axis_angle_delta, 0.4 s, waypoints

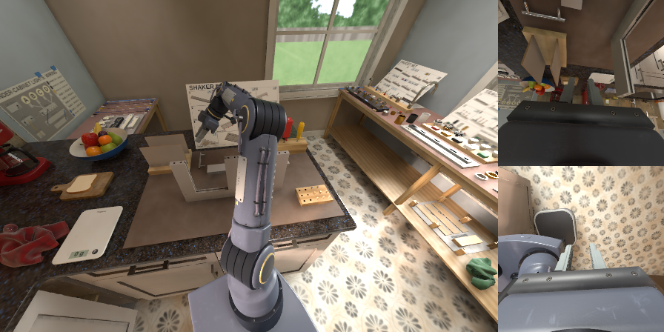R 201 -330 1126, -1 0 -100, 0 -100 0, 32. L 56 707 1177, -63 12 -77, -19 -98 0, 24. Base. Head 65 45. Camera 5 75 1595, 30 64 -70, 91 -42 0

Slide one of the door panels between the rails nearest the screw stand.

right position: 0.0 0.0 0.0; rotation: -0.99 0.11 -0.11 0.1
left position: -4.5 10.7 -11.6; rotation: 0.19 0.84 -0.51 9.2
base: 0.0 0.0 0.0
head: -0.1 0.0
